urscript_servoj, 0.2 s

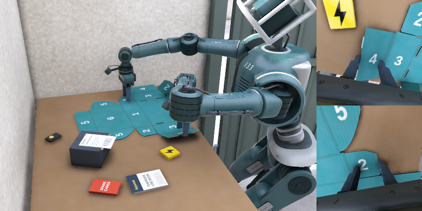R joints 92 16 -115 32 116 -79 -16, 640 -236 14, -2 6 -100, 48 -88 -6, 46. L joints 99 32 -103 124 90 -76 120, 342 74 45, 3 -5 -100, 48 -88 6, 45. Torso joints 317. Base. Camera 273 1229 756, 13 -88 -47, -99 -15 1
servoj([1.6035, 0.2858, -2.0123, 0.5672, 2.0188, -1.3782, -0.2784]) # right
rq_move(149) # right
servoj([1.7305, 0.5667, -1.8052, 2.1650, 1.5719, -1.3212, 2.0861]) # left
rq_move(152) # left
set_torso([0.317])
set_base([0.000, 0.000, 0.0000])

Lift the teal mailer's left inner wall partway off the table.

servoj([1.5980, 0.2822, -2.0078, 0.5620, 2.0273, -1.3847, -0.2832]) # right
rq_move(151) # right
servoj([1.7386, 0.5997, -1.7660, 2.1895, 1.5457, -1.2731, 2.0901]) # left
rq_move(155) # left
